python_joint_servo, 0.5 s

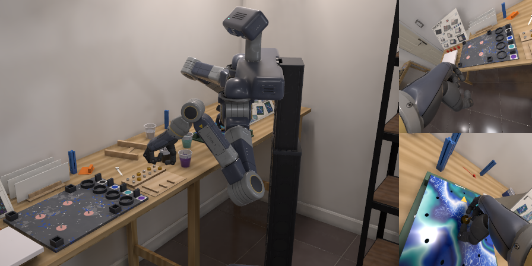R joints 41 89 129 105 -36 -66 -121, 179 -575 42, -1 0 -100, 63 -78 0, 16, tips 17 25 106, 18 69 107, 6 43 73, -10 40 65, -21 39 59. L joints 98 57 -47 127 74 -105 7, 323 380 273, 0 0 -100, -100 0 0, 15, tips 17 -26 107, 17 -68 108, 6 -44 74, -10 -40 66, -21 -39 60. Torso joints 619. Base. Camera 25 1741 934, 11 -92 -36, -99 -12 0
right.servo_j([0.711, 1.548, 2.248, 1.835, -0.633, -1.158, -2.110])
right.gripper.move(0.016)
right.move_thumb(0.017, 0.025, 0.106)
right.move_index(0.018, 0.069, 0.107)
right.move_middle(0.006, 0.043, 0.073)
right.move_ring(-0.010, 0.040, 0.065)
right.move_little(-0.021, 0.039, 0.059)
left.servo_j([1.710, 0.986, -0.814, 2.213, 1.294, -1.840, 0.123])
left.gripper.move(0.015)
left.move_thumb(0.017, -0.026, 0.107)
left.move_index(0.017, -0.068, 0.108)
left.move_middle(0.006, -0.044, 0.074)
left.move_ring(-0.010, -0.040, 0.066)
left.move_little(-0.021, -0.039, 0.060)
torso.move(0.619)
base.move(0.000, 0.000, 0.000)

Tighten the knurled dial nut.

right.servo_j([0.906, 1.371, 1.962, 1.348, -1.125, -1.712, -2.637])
right.move_thumb(0.016, 0.025, 0.106)
right.move_middle(0.006, 0.043, 0.074)
right.move_ring(-0.010, 0.040, 0.066)
left.servo_j([1.711, 0.983, -0.818, 2.214, 1.290, -1.838, 0.120])
left.move_middle(0.006, -0.044, 0.073)
torso.move(0.620)
